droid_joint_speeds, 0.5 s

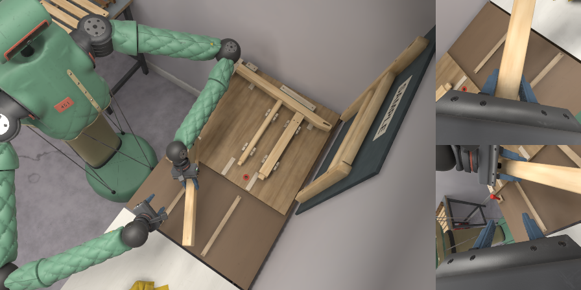R joints 53 51 -57 117 -76 76 -12, 637 -118 305, -22 64 -74, 87 -21 -44, 58. L joints 75 42 -95 124 -140 67 31, 694 35 216, 52 -25 -82, -78 -53 -33, 40. Torso joints 820. Base. Camera 930 -182 1525, -18 32 -93, 81 58 4

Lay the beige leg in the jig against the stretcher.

[0.02, -0.19, 0.00, -0.19, 0.36, 0.05, 0.35, 0.47, 0.15, 0.11, -0.12, 0.14, 0.02, -0.31, -0.55, 1.00, 0.000, 0.000, 0.000, 0.000]
